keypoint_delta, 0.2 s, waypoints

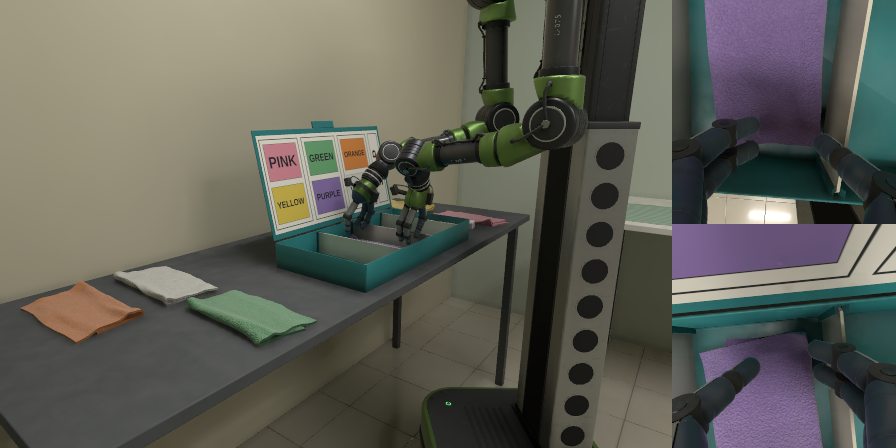R 55 328 1354, -26 94 22, 63 -1 78, 42, tips 0 -29 145, 12 28 146, -12 32 147. L 208 329 1232, -14 99 9, 63 2 78, 46, tips 0 34 146, 12 -28 147, -12 -28 146. Base. Camera 399, 0 23 97, 100 0 0

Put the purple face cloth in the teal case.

R503475498502499504497499497t500499500i500500500m500498500 L502474499497501495502501503t500495500i500499500m500500500
